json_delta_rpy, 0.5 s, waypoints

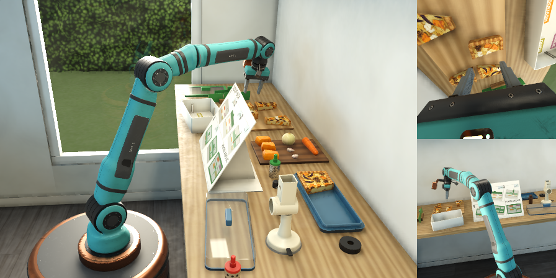R 380 726 152, -22 10 -97, -79 -61 12, 56. Base. Camera 1059 -983 761, -43 80 -43, 88 48 1

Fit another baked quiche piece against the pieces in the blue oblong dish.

{"arm": {"position": {"x": 0.2, "y": -0.4, "z": 0.3}}, "base": {"forward": -18.4, "left": 25.2, "turn_left": 0.0}}
